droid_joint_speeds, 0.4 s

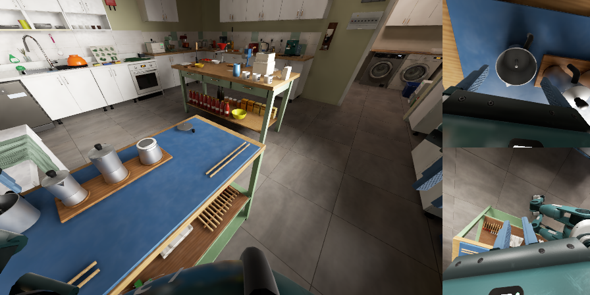R joints 0 134 10 121 -47 76 113, 331 -317 1092, -1 1 -100, -99 -11 1, 25. L joints 80 112 -82 85 -86 90 27, 208 678 957, -1 0 -100, 81 -58 -1, 110. Torso joints 372. Base. Head 11 39. Camera 114 16 1311, 77 15 -62, 19 -98 0

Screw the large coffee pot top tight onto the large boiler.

[0.00, 0.00, 0.00, 0.00, 0.00, 0.00, 0.00, 0.78, -0.01, -0.01, -0.05, -0.02, 0.01, -0.06, 0.01, 0.00, 0.000, 0.000, 0.000, 0.000, 0.00, 0.00]
